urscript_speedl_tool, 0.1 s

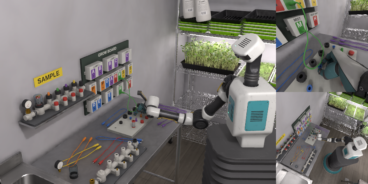R -16 939 1778, -64 76 12, 25 6 97, 0, tips 14 36 124, 16 58 126, 7 44 69, -10 41 61, -21 40 56. Base. Camera 975, 0 40 92, 100 0 0

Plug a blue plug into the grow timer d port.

speedl(in_tool([-0.008, 0.004, -0.006, 0.08, 0.27, 0.05]), a=5)
rq_move(254)
set_thumb([0.000, 0.000, 0.000])
set_index([0.000, 0.000, 0.000])
set_middle([0.000, 0.000, 0.000])
set_ring([0.000, 0.000, 0.000])
set_little([0.000, 0.000, 0.000])
set_base([0.000, 0.000, 0.00])
